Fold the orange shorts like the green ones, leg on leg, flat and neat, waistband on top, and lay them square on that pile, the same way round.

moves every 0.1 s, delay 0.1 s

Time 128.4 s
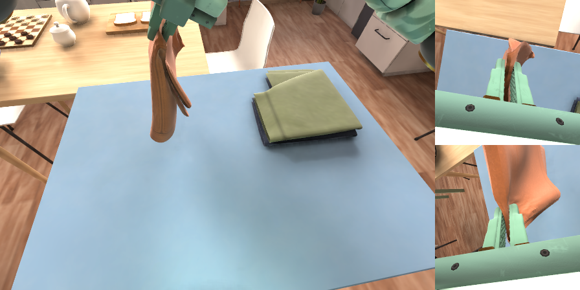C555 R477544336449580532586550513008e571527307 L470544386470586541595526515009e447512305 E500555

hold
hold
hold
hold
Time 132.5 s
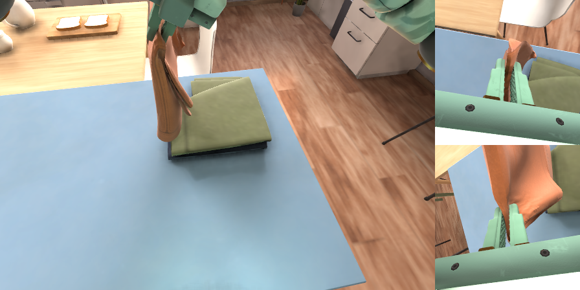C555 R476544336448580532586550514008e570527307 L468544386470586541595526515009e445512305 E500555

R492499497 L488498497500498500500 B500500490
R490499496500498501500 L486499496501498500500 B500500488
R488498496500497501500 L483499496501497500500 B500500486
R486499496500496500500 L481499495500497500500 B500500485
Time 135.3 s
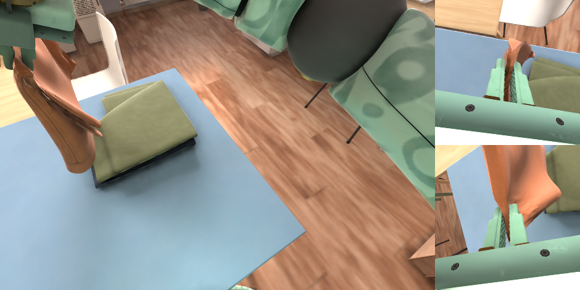C555 R430544318440580510574550545008e529523300 L403544361457586526583526550009e391509285 E500555

R497498496 L495498496501499500500 B500500495
R498499497 L497498497
R500499499
hold
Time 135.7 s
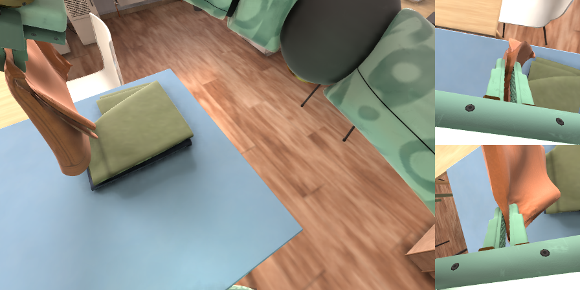C555 R428544317440580509574550545008e528523299 L401544360457586526582526551009e390510284 E500555

hold
hold
hold
hold
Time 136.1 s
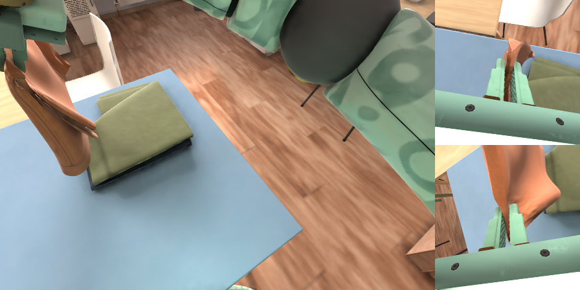C555 R428544317440580510574550545008e528523299 L401544360457586526582526551009e390510284 E500555

hold
hold
hold
hold
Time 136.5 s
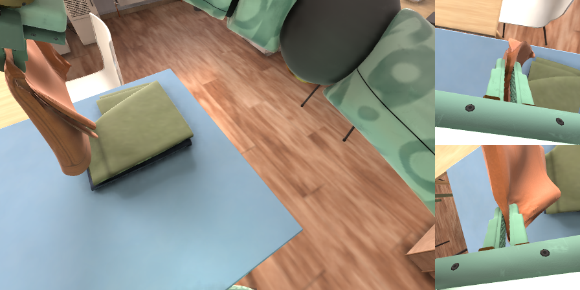C555 R428544317440580510574550545008e528523299 L402544360457586526582526551009e390510284 E500555

hold
hold
hold
hold
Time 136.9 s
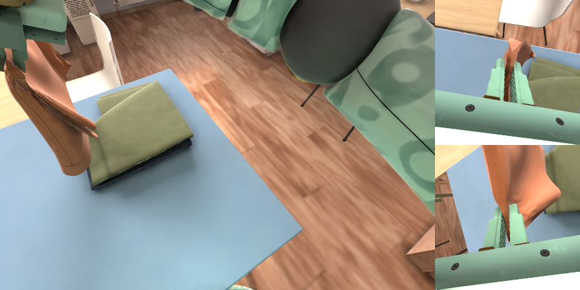C555 R428544317440580510574550545008e528523299 L402544360457586526582526551009e390510284 E500555

L500499499
hold
R500502499500500502500 L501501499499500502500
R501505499499500504500 L501504499498500504500
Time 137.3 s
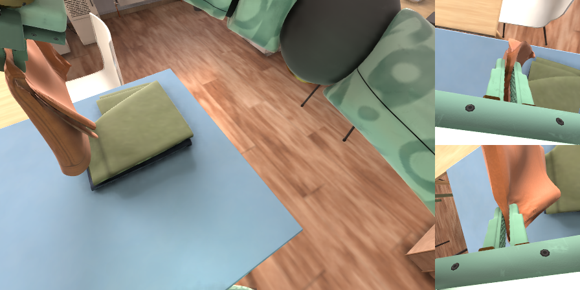C554 R428544317440579510574550545008e528524299 L402544360456586526582526551009e390510284 E500555

R502508499498500505500 L502508500498500506500e506495503
R502510499497500506500 L502510500497500506500e507494503
R501511499497500506500 L502510500497500506500
R502511499497501506500 L502511500496500507500
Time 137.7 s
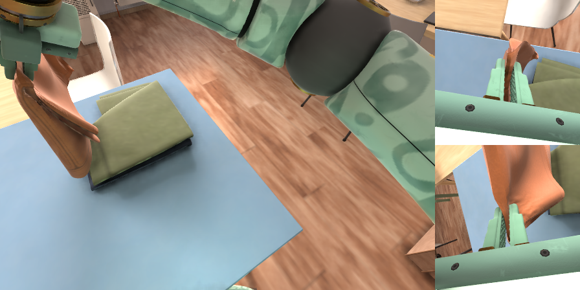C555 R429549317434575508569557543008e532531302 L402548360449583522579535550009e393508286 E500555

R502512499497500506500 L502512500496500508500
R503513499496500507500 L502513500496500508500
R503513499496500506500 L503513500496501507500
R503513500496500506500 L503513501496501507500e512498508
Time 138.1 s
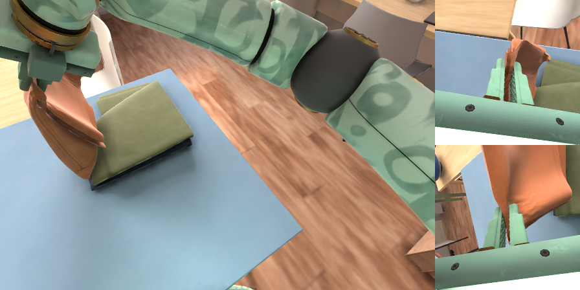C555 R429554317427569505564565540007e537540304 L403554360440578517575547547009e397509289 E500555

R502513500497500505500 L503512501496500507500e515496509
R503512500497500505500 L503511500496500507500e512500508
R503511499497499504500 L503511500497500506500e510503508
R503511499497499504500 L502510501497500506500
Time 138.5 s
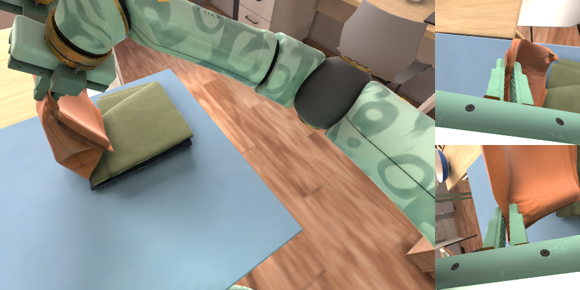C555 R430559318423564502560571537007e539546304 L404559361434574514571555544009e401508292 E500555

R503509500498500503500 L502509501498500505500
R503507500499500502500 L502507501498501504500
R501504499499500502500 L501504500
hold
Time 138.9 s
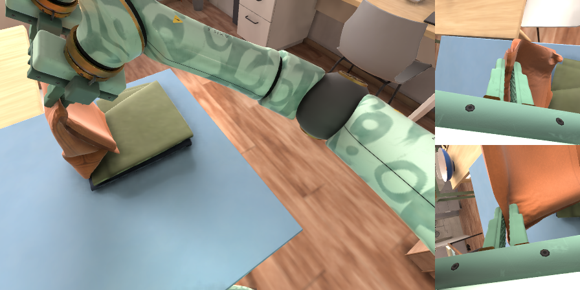C555 R431563318421561501557574536007e541551304 L405563361429570511567561542009e405509295 E500555

R501500499500500500500
R501499499
hold
hold
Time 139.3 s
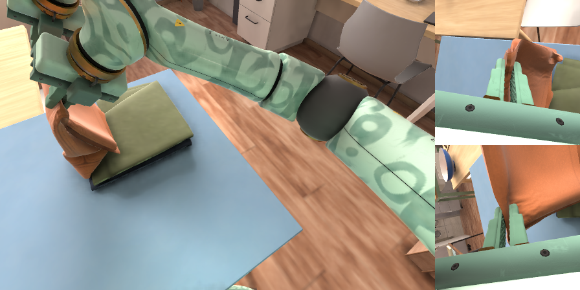C555 R431563318421561501557574535007e542552303 L405563361429570511567561542009e405510295 E500555

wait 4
R502497500501500498500 L502497500501500499500
R504495501502500496500 L504495501502499497500
R505493502504500494500 L505493502503499496500
R506492503504500493500 L505493502503500495500
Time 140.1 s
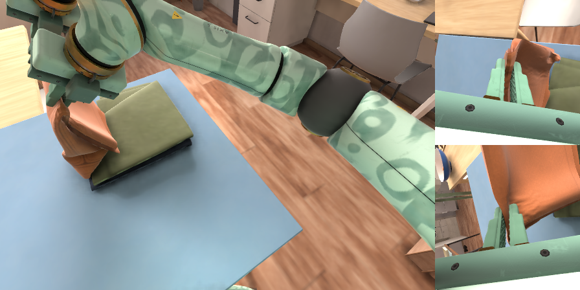C555 R432562319423564502560571537007e542550304 L406562362431572512569559543009e405509295 E500555

R507492503505500493500 L505493503504500493500
R507493503505500492500 L506493503504500493500
R508495504505500492500 L507495503504500493500
R508496504505500491500 L508496504505500492500
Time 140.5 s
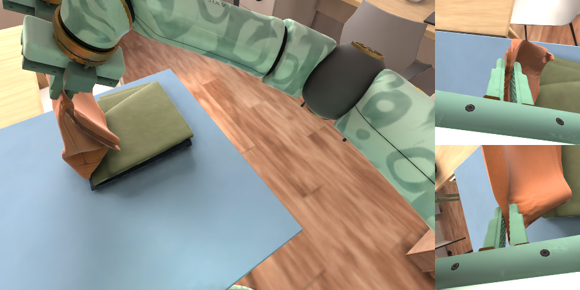C555 R435559320432573507568560542007e541540305 L408559363439578516574549546009e403509294 E500555

R509498505506500491500 L509498504505500492500
R509498504506500491500 L509499504504500492500
R510498505506500491500 L509499504504500492500
R509499505505500491500 L508499505504500493500
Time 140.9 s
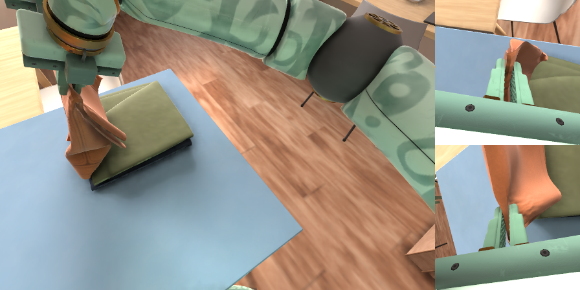C555 R439559322441580513575547547007e540533305 L412559365449583521579536549009e401511293 E500555

R508499504504500491500 L508500504504500494500
R508500504504500492500 L508500504504500494500
R508499504504500493500 L507500503503500495500
R506500503503500494500 L505499502502500496500
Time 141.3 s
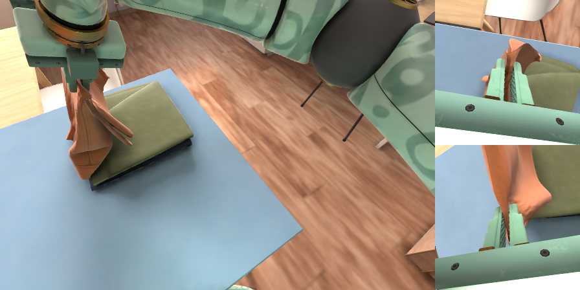C555 R442559324451585518579536549007e539527304 L415560367456586525582527551009e400513293 E500555

R504499501 L503499501502500497500
hold
hold
R500499499
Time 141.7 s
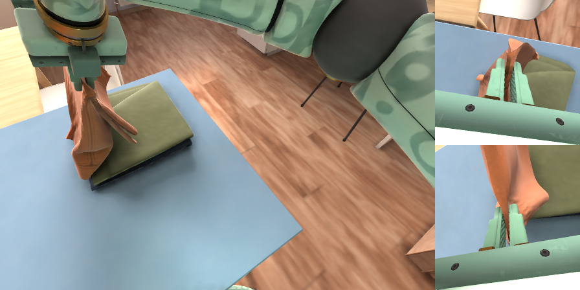C555 R443559325453586519580533550007e538526304 L416560367458587526582524551009e399514293 E500555

hold
hold
R500499499501500499500
hold
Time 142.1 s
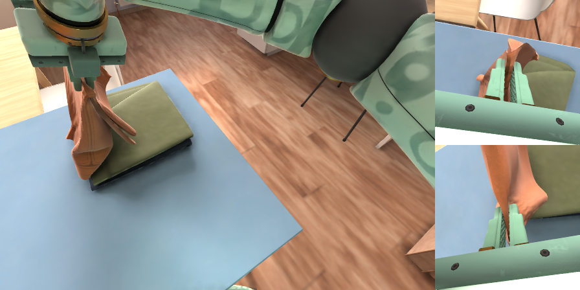C555 R443559325454587519581532550007e538526304 L416560367458587526582524551009e399514293 E500555

hold
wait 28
R500495498500500501500 L500495499
R499490498 L499490499
R497487497499499502500 L497486498500500500500
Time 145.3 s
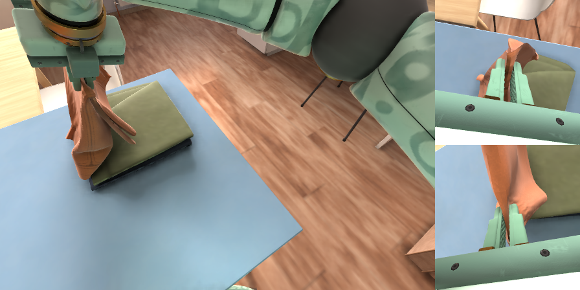C555 R443558324453586519580532550007e538525303 L416559367458587526582524551009e399513293 E500555

R495486496498499503500 L496485497
R494486495498500503500 L494485496
R493487495498501504500 L493486496
R490487493498500505500 L490487494
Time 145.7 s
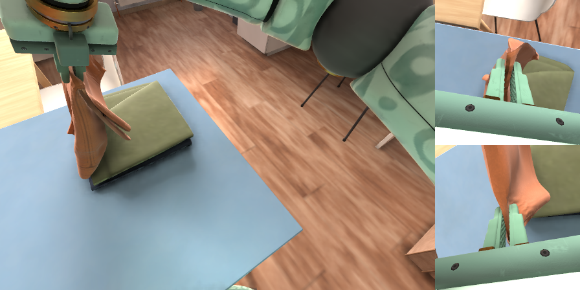C555 R440553323450585517579537549007e537524303 L414553366458587526582524551009e398510291 E500555

R487488492498500505500 L487488492
R485490490498500506500 L485490490
R485492489498501506500 L484492490
R486495489498501506500 L485495490
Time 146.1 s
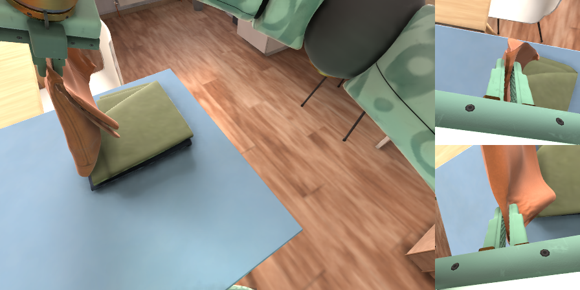C555 R435549320444581515576544548007e534525302 L408549363458587526582524551009e394508287 E500555

R486497490498500505500 L486496490
R487498490498500505500 L487498491
R488498491498500504500 L488498492
R489499492498500504500 L490498492
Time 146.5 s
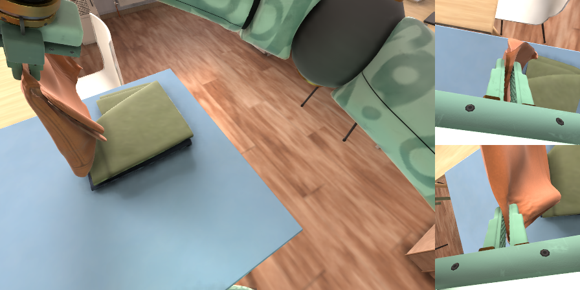C555 R430548317439578513573550546007e532526301 L403548360458587526582524551009e390508284 E500555

R491499493499500503500 L491498493
hold
R499498498
hold
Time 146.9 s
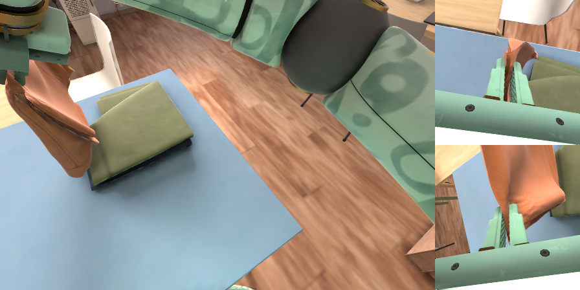C554 R426548315436576512572553545007e530528301 L399548358458587526582524551009e387509281 E500555

L500499499
R500499498
L500499499
hold
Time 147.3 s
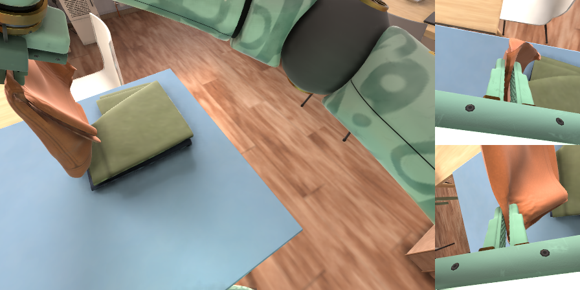C555 R426548315436576512572553545007e530527300 L399548358458587526582524551009e387509281 E500555

hold
B498503500
B495508500
B491515500
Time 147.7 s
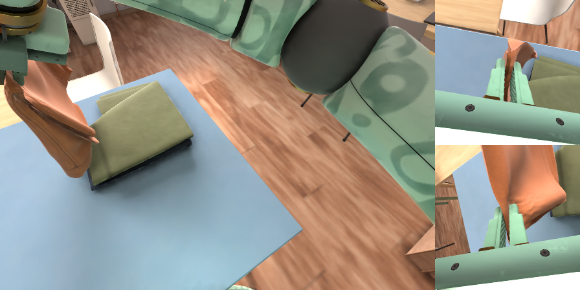C555 R426548315436576512571553545007e529527300 L399548358458587525582524551009e387509281 E500555

R499499498 B487522500
B483528500
B480532499
B477536499
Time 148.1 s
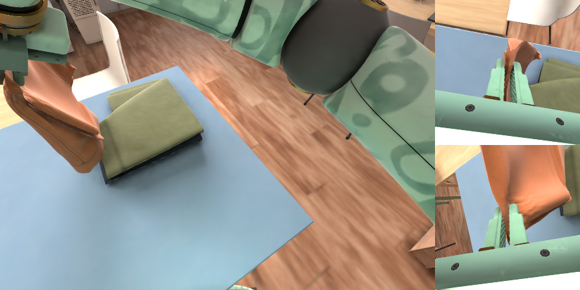C555 R426548315436576512571553545007e528527299 L399548358458587525582524551009e385509280 E500555

B476539500
B475540500
B475541500
B475540500
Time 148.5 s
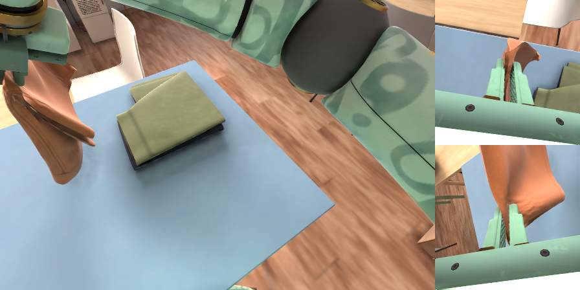C555 R426548315436576512572553545007e528528299 L399548358458587526582524551009e385509280 E500555

B477538500
B479534500
B481530499
B484525499
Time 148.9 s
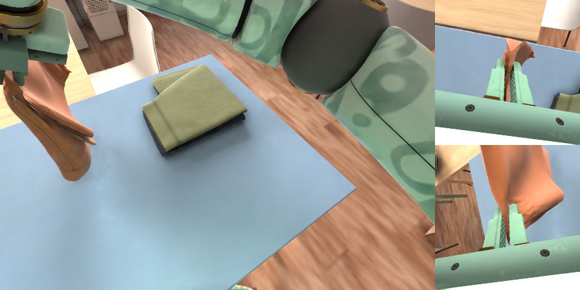C554 R426548315436576512572553545007e528528300 L399548358459587526582524551009e386509280 E500555

B488520500
B492513501
hold
hold
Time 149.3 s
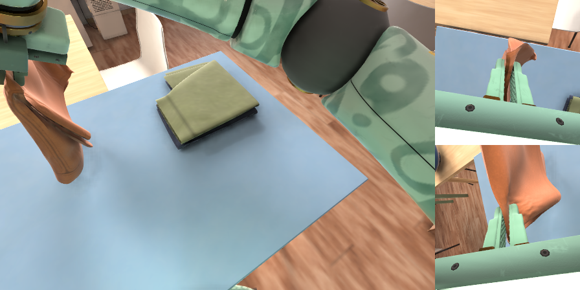C554 R426548315436576512572553545007e530528301 L399548358459587526582524551009e388509281 E500555

hold
hold
hold
hold
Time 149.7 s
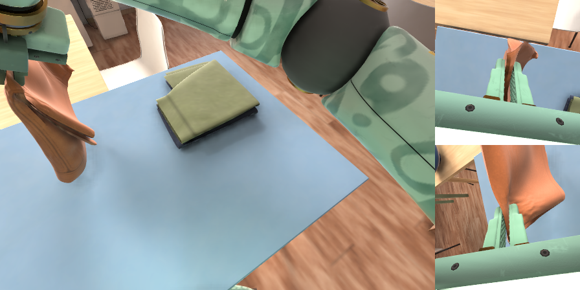C555 R426548315436576512572553545007e530528300 L399548358458587526582524551009e387509281 E500555

hold
hold
hold
hold
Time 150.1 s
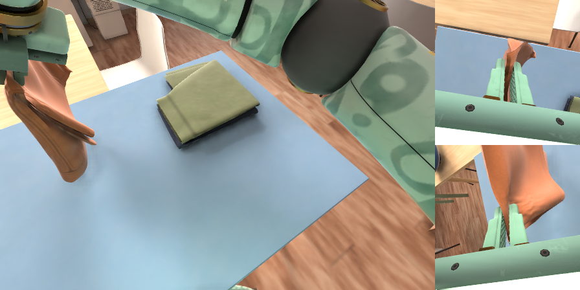C555 R426548315436576512572553545007e530528300 L399548358458587526582524551009e387509281 E500555

hold
hold
hold
hold
